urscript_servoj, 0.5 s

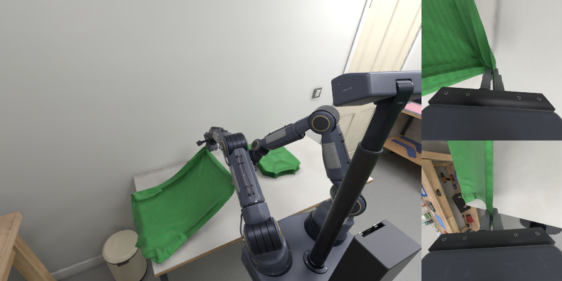R joints -44 42 -20 103 45 38 -7, 415 110 234, 0 58 -82, 0 -82 -58, 5. L joints -19 61 -18 55 -17 31 110, 767 112 233, 62 0 -79, 79 0 62, 5. Torso joints 589. Base. Camera -274 535 1016, 77 -33 -55, -40 -92 -1
servoj([-0.7715, 0.7249, -0.3426, 1.8006, 0.7863, 0.6620, -0.1142]) # right
rq_move(244) # right
servoj([-0.3234, 1.0721, -0.3135, 0.9529, -0.3037, 0.5487, 1.9157]) # left
rq_move(244) # left
set_torso([0.589])
set_base([0.000, 0.000, 0.0000])

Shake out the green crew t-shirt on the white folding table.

servoj([-0.7727, 0.7250, -0.3432, 1.8004, 0.7858, 0.6620, -0.1127]) # right
rq_move(239) # right
servoj([-0.3224, 1.0718, -0.3126, 0.9529, -0.3038, 0.5482, 1.9137]) # left
rq_move(255) # left
set_base([0.000, -0.067, -0.0003])
